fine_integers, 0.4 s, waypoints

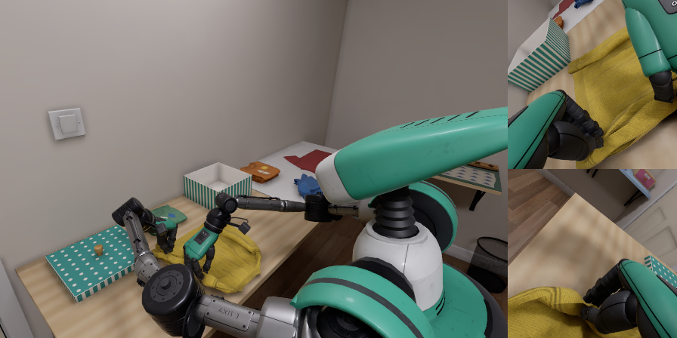R 521 102 35, 0 0 -100, 11 99 0, 1, tips 15 36 125, 21 52 126, 4 52 127, -13 48 123, -28 49 109. L 679 104 41, 1 -1 -100, -14 99 -1, 0, tips 15 -39 125, 21 -51 126, 4 -47 126, -12 -47 122, -28 -48 109. Base. Camera 53 498 648, 55 -73 -41, -79 -61 5
52106,10209,3540,1762,31355,56,118,1512,3551,12495,2069,5186,12606,372,5152,12715,-1311,4830,12252,-2799,4904,10935,67877,10380,4108,-2161,31246,-116,0,1547,-3903,12510,2140,-5083,12581,384,-4749,12566,-1238,-4686,12190,-2784,-4846,10930,0,0,0

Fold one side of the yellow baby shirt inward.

51975,7735,4704,2373,31231,-22,0,2151,8068,9858,1885,2667,11258,530,3506,11793,-1280,4788,12183,-2788,4976,10933,67866,7603,5582,-2150,31254,-121,0,2121,-8393,9691,1785,-2395,11134,547,-3395,11738,-1238,-4681,12191,-2773,-4918,10928,7,18,-1
